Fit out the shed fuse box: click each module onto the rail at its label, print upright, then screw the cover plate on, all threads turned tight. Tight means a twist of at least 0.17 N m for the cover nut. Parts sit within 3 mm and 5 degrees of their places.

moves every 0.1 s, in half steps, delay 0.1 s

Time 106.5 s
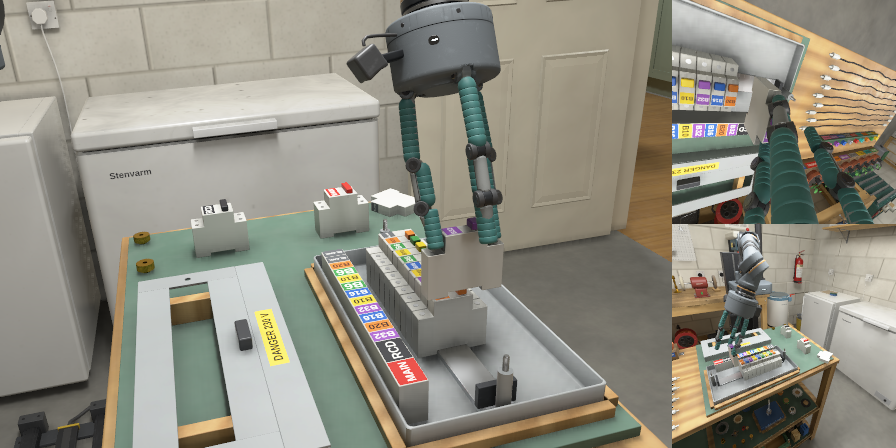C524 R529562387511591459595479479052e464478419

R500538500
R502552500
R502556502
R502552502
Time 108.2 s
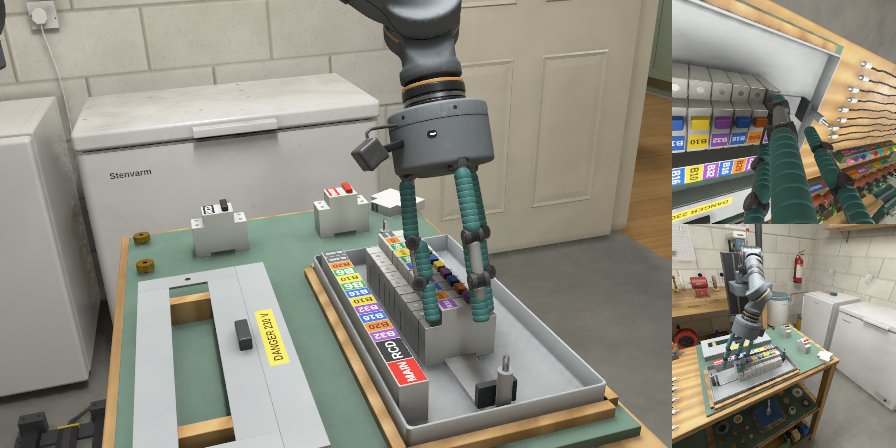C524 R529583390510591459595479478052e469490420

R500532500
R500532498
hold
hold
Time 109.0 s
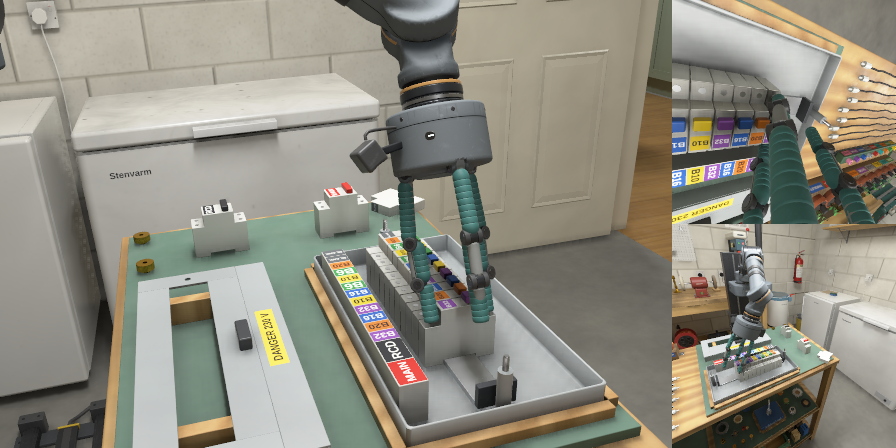C524 R529583390510591459595479478062e468488421

R460456538
R440472562
R432488575
R428496576
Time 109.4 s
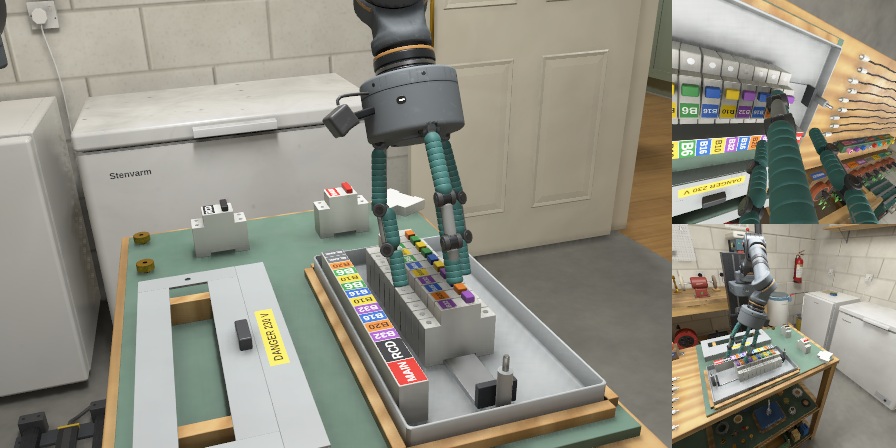C524 R520575400512590459595478479066e461473429

R426500574
R426502574
R426502576
R425500578
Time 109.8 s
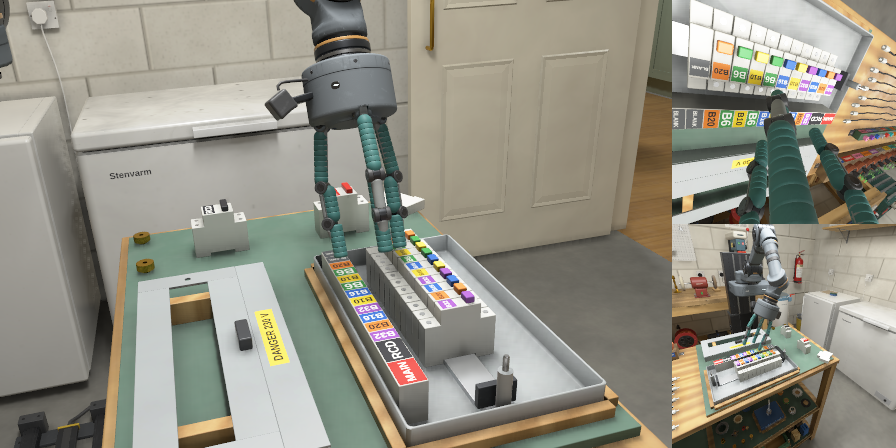C524 R504575416512590459595478479066e453465441

R428500576
R428502574
R428502574
R428500574
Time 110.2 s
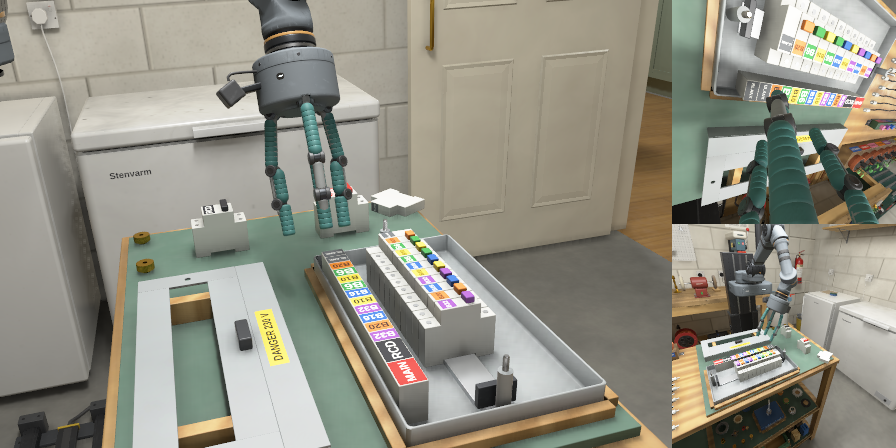C524 R488575433512590459595478479066e445460453

R426500576
R428500576
R428502576
R428502576
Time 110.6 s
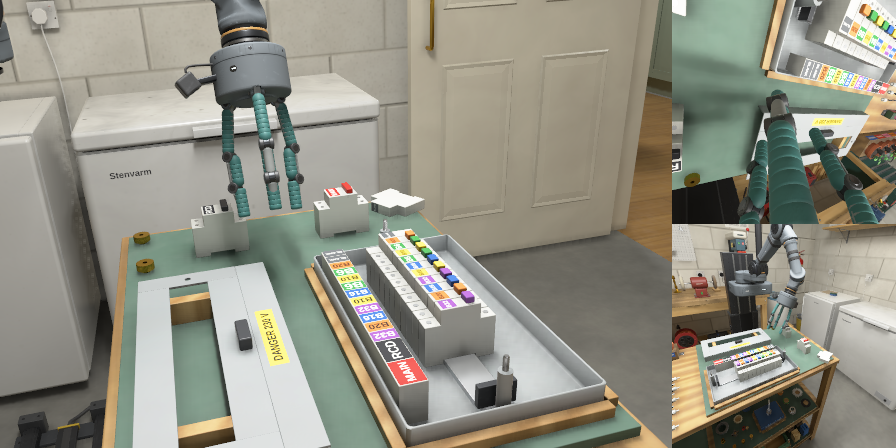C524 R472575450512590459595478479066e436457466

R428502576
R430500572502500502500
R440500562
R455502546
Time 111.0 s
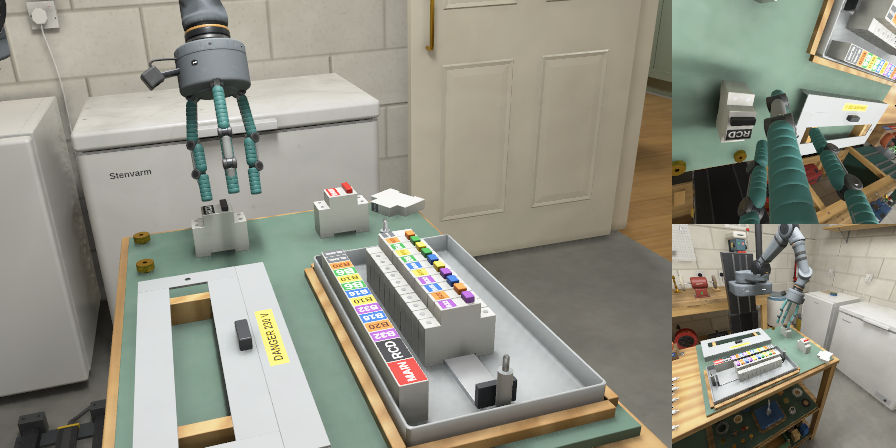C524 R457575466511591459595478479066e426456478

R476502525
R493500507
R500500500
hold
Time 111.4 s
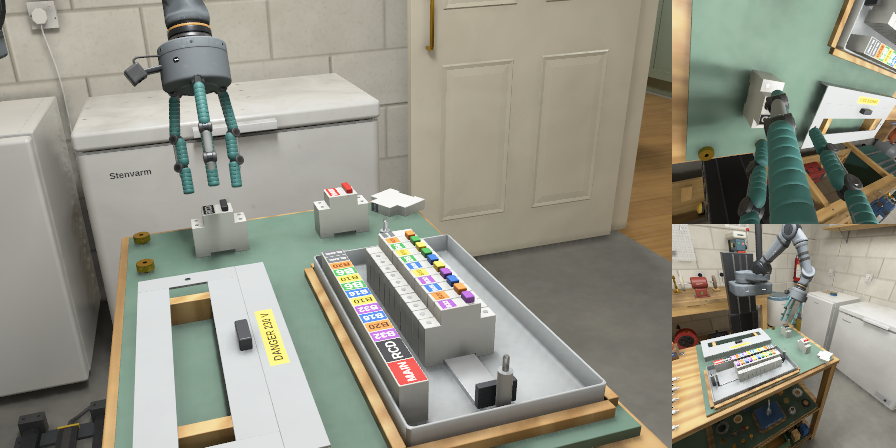C524 R452575471511591459595479479066e424456480

R500504498
R503518492500498500500
R506534485
R507540481
